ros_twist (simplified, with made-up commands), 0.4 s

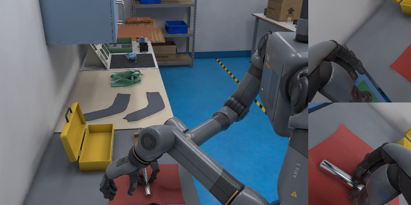R 510 40 776, -1 0 -100, 97 25 -1, 24, tips 17 28 123, 25 68 124, 6 69 124, -14 64 121. L 548 224 886, -1 -1 -100, -100 -2 1, 32, tips 17 -23 124, 26 -71 125, 6 -71 124, -15 -71 121. Base. Camera 351 889 1495, 13 -89 -43, -99 -14 -1

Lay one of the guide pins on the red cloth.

right_twist: {linear: {x: 0.000, y: -0.001, z: 0.011}, angular: {x: 0.00, y: 0.00, z: 0.00}}
right_gripper: {position: 0.000}
right_thumb: {thumb_x: -0.001, thumb_y: 0.011, thumb_z: -0.001}
right_index: {index_x: -0.001, index_y: -0.008, index_z: -0.001}
right_middle: {middle_x: 0.000, middle_y: -0.005, middle_z: 0.000}
right_ring: {ring_x: 0.001, ring_y: -0.003, ring_z: -0.002}
left_twist: {linear: {x: 0.000, y: 0.000, z: 0.000}, angular: {x: 0.00, y: 0.00, z: 0.00}}
left_gripper: {position: 0.032}
left_thumb: {thumb_x: 0.000, thumb_y: 0.000, thumb_z: 0.000}
left_index: {index_x: 0.000, index_y: 0.000, index_z: 0.000}
left_middle: {middle_x: 0.000, middle_y: 0.000, middle_z: 0.000}
left_ring: {ring_x: 0.000, ring_y: 0.000, ring_z: 0.000}
cmd_vel: {linear: {x: 0.000, y: 0.000}, angular: {z: 0.000}}
